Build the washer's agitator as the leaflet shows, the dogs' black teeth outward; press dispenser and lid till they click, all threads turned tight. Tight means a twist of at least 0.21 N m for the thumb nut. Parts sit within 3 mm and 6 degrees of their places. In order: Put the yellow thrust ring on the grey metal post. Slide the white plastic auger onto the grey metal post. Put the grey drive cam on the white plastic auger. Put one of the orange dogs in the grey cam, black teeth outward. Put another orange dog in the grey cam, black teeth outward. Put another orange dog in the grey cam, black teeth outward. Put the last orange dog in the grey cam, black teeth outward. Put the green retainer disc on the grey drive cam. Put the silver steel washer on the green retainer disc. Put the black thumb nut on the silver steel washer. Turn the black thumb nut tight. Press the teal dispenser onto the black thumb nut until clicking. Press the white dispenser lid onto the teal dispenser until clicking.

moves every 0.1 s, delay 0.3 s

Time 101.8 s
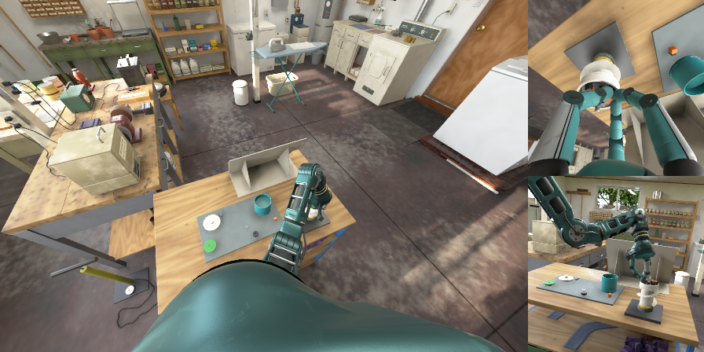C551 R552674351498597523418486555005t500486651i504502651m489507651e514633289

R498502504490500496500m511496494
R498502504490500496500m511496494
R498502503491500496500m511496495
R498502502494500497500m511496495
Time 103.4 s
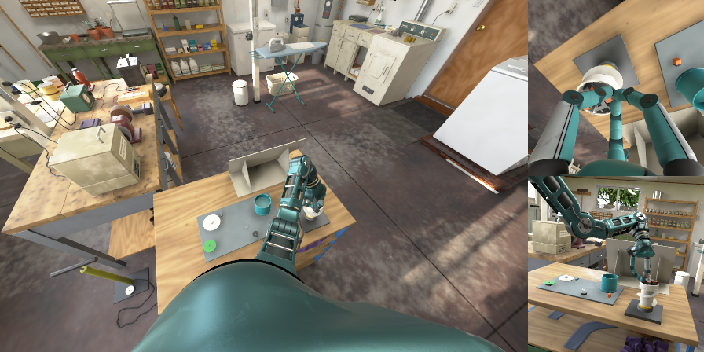C551 R551676352507600503417504556007t500485652i505503651m488507652e512627297

hold
Ri507504501
Ri508505501
R500499500i507504501m499501500
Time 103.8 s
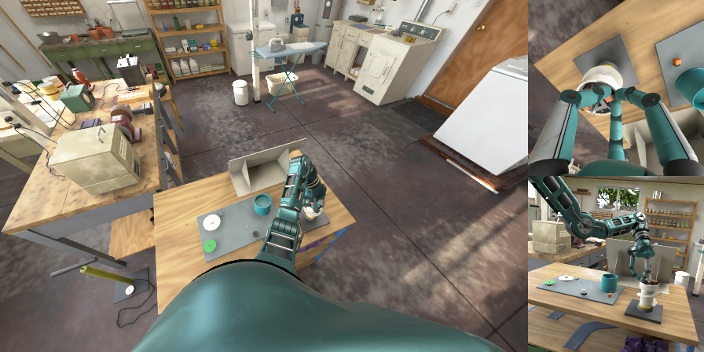C551 R551676352507600503417504556011t500482652i507504651m486508652e512627297

R500493500m499501501
R500486500
R500482500
R500484500
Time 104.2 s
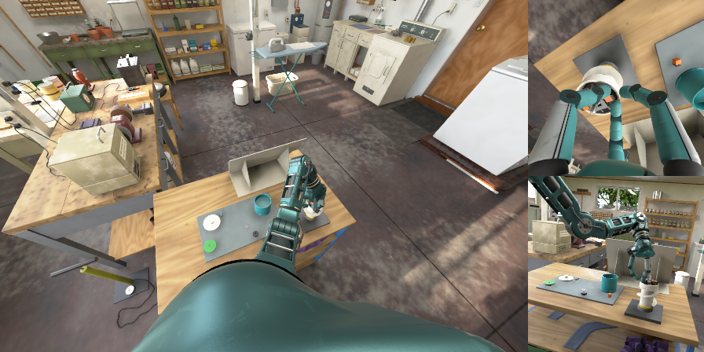C551 R551676352507600503417504556018t500482652i514508652m485508652e512627297

R500489500
R500495500
hold
hold
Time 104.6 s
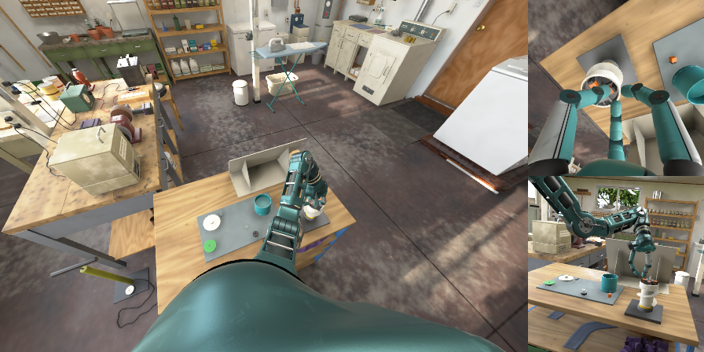C551 R551670352507600503417504556020t500482652i515509652m484509653e512626298

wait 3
R493504500500499501500t500498501i502501501m499501500
R485510500500498501500
R473520499500497501500i502501500
R465527499499496501500
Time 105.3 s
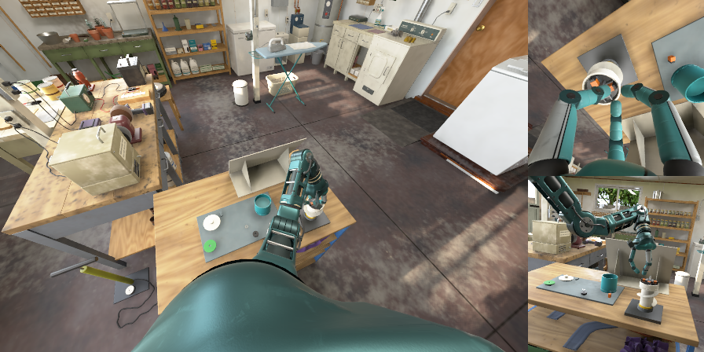C551 R551669352507600503417504556020t500482652i515509652m484509653e512626299

R457533500499495502500
R454536501499494503500
R454537501499495503500
R458534501499496502500
